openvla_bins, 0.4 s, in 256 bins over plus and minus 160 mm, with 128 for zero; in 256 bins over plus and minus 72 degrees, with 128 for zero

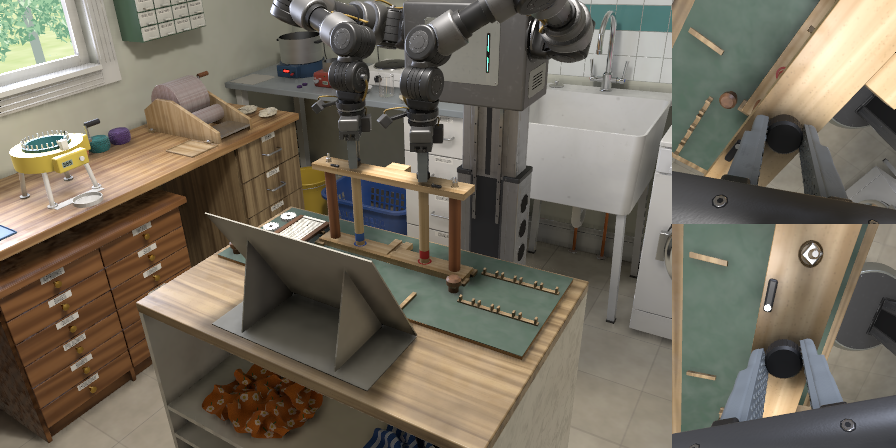R 45 -156 1531, 7 89 45, 16 -46 87, 29. L 199 -115 1427, 8 89 46, 20 -46 86, 28. Base. Camera 826, -8 -89 -46

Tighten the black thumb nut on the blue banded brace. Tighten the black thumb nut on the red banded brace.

128 128 128 134 202 166 0 128 129 128 134 203 166 0 128 128 128
